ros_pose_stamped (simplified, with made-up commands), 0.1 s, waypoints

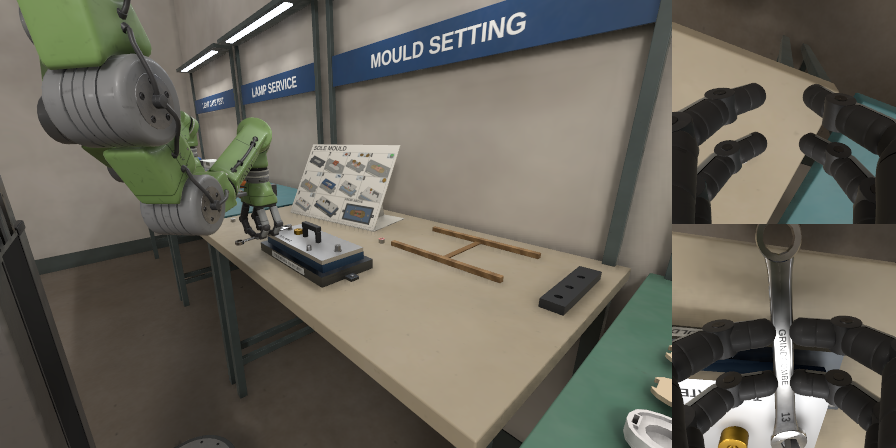R 376 98 59, -1 5 -100, -17 98 5, 7, tips 18 -12 130, 18 11 130, -18 11 131, -18 -12 130. L 322 520 100, 0 0 -100, -35 94 0, 23, tips 19 19 146, 18 -20 147, -18 -19 146, -18 19 147. Base. Camera 62 -655 325, 57 77 -29, 80 -60 -3
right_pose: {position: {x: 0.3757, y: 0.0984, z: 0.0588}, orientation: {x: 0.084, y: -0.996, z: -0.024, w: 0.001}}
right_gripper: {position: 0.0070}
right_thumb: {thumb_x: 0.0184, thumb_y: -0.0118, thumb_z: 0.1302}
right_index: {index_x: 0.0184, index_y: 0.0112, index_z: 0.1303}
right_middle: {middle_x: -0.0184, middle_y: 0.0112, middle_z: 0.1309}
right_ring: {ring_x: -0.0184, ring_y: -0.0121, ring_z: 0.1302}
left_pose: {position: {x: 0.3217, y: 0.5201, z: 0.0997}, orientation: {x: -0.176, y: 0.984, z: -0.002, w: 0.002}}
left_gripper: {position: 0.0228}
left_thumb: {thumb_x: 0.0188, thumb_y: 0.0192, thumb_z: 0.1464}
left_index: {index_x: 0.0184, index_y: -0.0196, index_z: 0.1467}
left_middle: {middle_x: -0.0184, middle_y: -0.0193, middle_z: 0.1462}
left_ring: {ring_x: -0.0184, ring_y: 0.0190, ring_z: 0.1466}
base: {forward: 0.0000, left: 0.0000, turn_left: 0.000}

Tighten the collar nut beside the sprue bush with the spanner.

right_pose: {position: {x: 0.3803, y: 0.1001, z: 0.0583}, orientation: {x: 0.084, y: -0.996, z: -0.025, w: 0.001}}
right_gripper: {position: 0.0000}
right_thumb: {thumb_x: 0.0184, thumb_y: 0.0022, thumb_z: 0.1202}
right_index: {index_x: 0.0184, index_y: -0.0107, index_z: 0.1144}
right_middle: {middle_x: -0.0184, middle_y: -0.0126, middle_z: 0.1129}
right_ring: {ring_x: -0.0184, ring_y: 0.0110, ring_z: 0.1151}
left_pose: {position: {x: 0.3214, y: 0.5199, z: 0.0998}, orientation: {x: -0.176, y: 0.984, z: -0.002, w: 0.002}}
left_thumb: {thumb_x: 0.0185, thumb_y: 0.0199, thumb_z: 0.1472}
left_index: {index_x: 0.0184, index_y: -0.0196, index_z: 0.1468}
left_middle: {middle_x: -0.0184, middle_y: -0.0194, middle_z: 0.1462}
left_ring: {ring_x: -0.0184, ring_y: 0.0189, ring_z: 0.1467}
base: {forward: -0.0001, left: 0.0002, turn_left: 0.001}
